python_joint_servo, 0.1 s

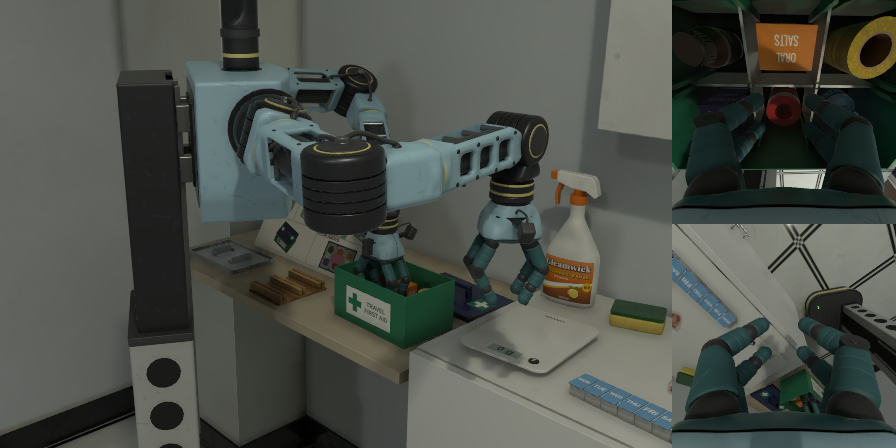R joints 73 89 -70 122 -89 93 43, 376 -371 252, 0 0 -100, -99 17 0, 29, tips 19 -23 131, 19 23 131, -19 23 131, -19 -23 131. L joints 89 25 -122 118 -107 62 34, 325 61 73, 0 -1 -100, 45 -89 1, 41, tips 18 29 131, 19 -28 131, -19 -30 132, -19 30 132. Torso joints 771. Base. Camera -83 -1276 669, 22 93 -31, 97 -23 0
right.servo_j([1.278, 1.556, -1.227, 2.129, -1.552, 1.617, 0.742])
right.gripper.move(0.029)
right.move_thumb(0.019, -0.023, 0.131)
right.move_index(0.019, 0.023, 0.131)
right.move_middle(-0.019, 0.023, 0.131)
right.move_ring(-0.019, -0.023, 0.131)
left.servo_j([1.561, 0.440, -2.122, 2.058, -1.867, 1.081, 0.593])
left.gripper.move(0.041)
left.move_thumb(0.018, 0.029, 0.131)
left.move_index(0.019, -0.028, 0.131)
left.move_middle(-0.019, -0.030, 0.132)
left.move_ring(-0.019, 0.030, 0.132)
torso.move(0.771)
base.move(0.000, 0.000, 0.000)

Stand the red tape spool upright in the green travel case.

right.servo_j([1.278, 1.557, -1.227, 2.131, -1.552, 1.617, 0.743])
left.servo_j([1.648, 0.484, -2.054, 2.138, -1.767, 1.149, 0.576])
left.gripper.move(0.046)
left.move_thumb(0.018, 0.030, 0.131)
left.move_index(0.019, -0.029, 0.132)
left.move_middle(-0.019, -0.034, 0.132)
left.move_ring(-0.019, 0.034, 0.132)
